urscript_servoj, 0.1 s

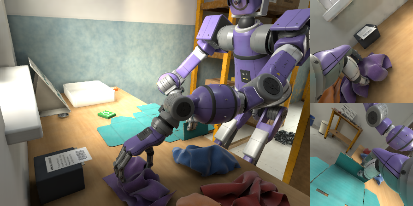R joints 56 30 -44 105 81 -64 -50, 406 25 791, -2 31 -95, -2 95 31, 0, tips 15 40 124, 20 52 125, 4 52 125, -12 52 121. L joints 85 13 -40 46 32 -49 11, 741 141 786, 10 -1 -100, -98 16 -10, 65, tips 15 -7 125, 21 -86 126, 4 -87 125, -13 -87 122. Torso joints 384. Base. Camera 958 561 1155, -53 -78 -33, -83 55 2
servoj([0.9823, 0.5205, -0.7684, 1.8338, 1.4110, -1.1145, -0.8678]) # right
rq_move(255) # right
set_thumb([0.015, 0.040, 0.124]) # right
set_index([0.020, 0.052, 0.125]) # right
set_middle([0.004, 0.052, 0.125]) # right
set_ring([-0.012, 0.052, 0.121]) # right
servoj([1.4882, 0.2270, -0.7057, 0.8073, 0.5523, -0.8467, 0.1917]) # left
rq_move(83) # left
set_thumb([0.015, -0.007, 0.125]) # left
set_index([0.021, -0.086, 0.126]) # left
set_middle([0.004, -0.087, 0.125]) # left
set_ring([-0.013, -0.087, 0.122]) # left
set_torso([0.384])
set_base([0.000, 0.000, 0.0000])

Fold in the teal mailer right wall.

set_thumb([0.017, 0.064, 0.113]) # right
set_index([0.019, 0.032, 0.114]) # right
set_middle([0.004, 0.049, 0.123]) # right
set_ring([-0.012, 0.051, 0.120]) # right
servoj([1.4838, 0.2455, -0.6989, 0.8596, 0.5515, -0.8764, 0.2056]) # left
rq_move(84) # left
set_thumb([0.015, -0.007, 0.124]) # left
